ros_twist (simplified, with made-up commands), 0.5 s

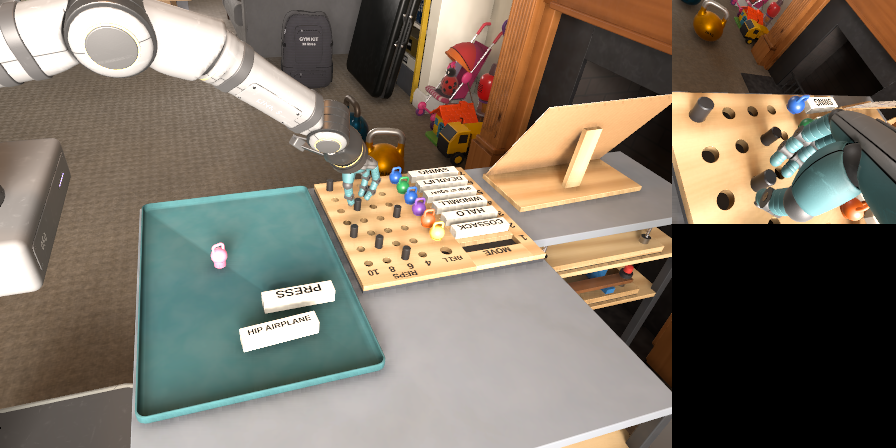R 664 94 49, 0 5 -100, 86 50 3, 23, tips 13 22 105, 18 57 106, 3 57 105. Base. Camera 383 -619 548, 26 76 -60, 96 -29 5

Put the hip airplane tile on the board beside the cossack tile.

twist: {linear: {x: -0.115, y: -0.145, z: 0.055}, angular: {x: -0.04, y: -0.01, z: 0.63}}
gripper: {position: 0.033}
thumb: {thumb_x: 0.000, thumb_y: -0.004, thumb_z: 0.000}
index: {index_x: 0.000, index_y: 0.005, index_z: 0.000}
middle: {middle_x: 0.000, middle_y: 0.005, middle_z: 0.000}
cmd_vel: {linear: {x: 0.000, y: 0.000}, angular: {z: 0.000}}
